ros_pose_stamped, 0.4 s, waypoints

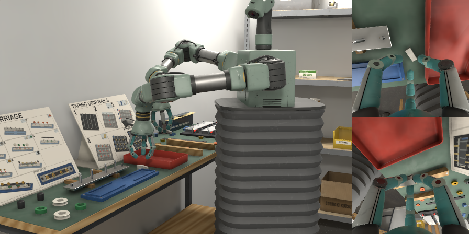R 411 -266 118, -15 -4 -99, 11 -99 3, 16, tips 0 -17 146, 13 8 145, -14 8 145. L 501 -52 54, 4 -10 -99, -10 -99 10, 38, tips 0 27 147, 23 -13 146, -23 -13 147. Base. Camera 417 1797 505, -3 -99 -16, -100 3 0
right_pose: {position: {x: 0.4109, y: -0.2665, z: 0.1177}, orientation: {x: 0.996, y: 0.052, z: -0.075, w: 0.017}}
right_gripper: {position: 0.0159}
right_thumb: {thumb_x: 0.0000, thumb_y: -0.0165, thumb_z: 0.1458}
right_index: {index_x: 0.0133, index_y: 0.0076, index_z: 0.1450}
right_middle: {middle_x: -0.0141, middle_y: 0.0076, middle_z: 0.1453}
left_pose: {position: {x: 0.5015, y: -0.0517, z: 0.0539}, orientation: {x: 0.997, y: -0.048, z: 0.021, w: 0.051}}
left_gripper: {position: 0.0377}
left_thumb: {thumb_x: 0.0000, thumb_y: 0.0270, thumb_z: 0.1469}
left_index: {index_x: 0.0235, index_y: -0.0134, index_z: 0.1463}
left_middle: {middle_x: -0.0230, middle_y: -0.0132, middle_z: 0.1469}
base: {forward: 0.0000, left: 0.0000, turn_left: 0.000}

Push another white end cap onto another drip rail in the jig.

right_pose: {position: {x: 0.4068, y: -0.2681, z: 0.1179}, orientation: {x: 0.995, y: 0.052, z: -0.078, w: 0.019}}
right_gripper: {position: 0.0014}
right_thumb: {thumb_x: 0.0000, thumb_y: -0.0114, thumb_z: 0.1437}
right_index: {index_x: 0.0099, index_y: 0.0045, index_z: 0.1430}
right_middle: {middle_x: -0.0089, middle_y: 0.0030, middle_z: 0.1424}
left_pose: {position: {x: 0.5031, y: -0.0517, z: 0.0071}, orientation: {x: 0.997, y: -0.047, z: 0.023, w: 0.052}}
left_gripper: {position: 0.0375}
left_thumb: {thumb_x: 0.0000, thumb_y: 0.0269, thumb_z: 0.1469}
left_index: {index_x: 0.0236, index_y: -0.0134, index_z: 0.1462}
left_middle: {middle_x: -0.0233, middle_y: -0.0132, middle_z: 0.1470}
base: {forward: 0.0001, left: 0.0001, turn_left: 0.000}
